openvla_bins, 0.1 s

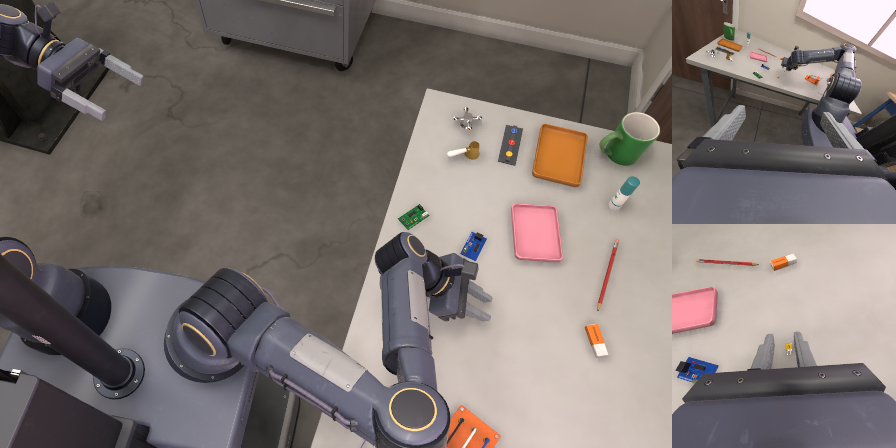R 280 157 1070, 76 45 47, -21 85 -48, 28. L -393 -233 1017, 87 49 8, -32 67 -68, 110. Camera 1055, -1 -49 -87

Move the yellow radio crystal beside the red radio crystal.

129 130 128 128 130 131 65 128 128 128 128 128 128 255
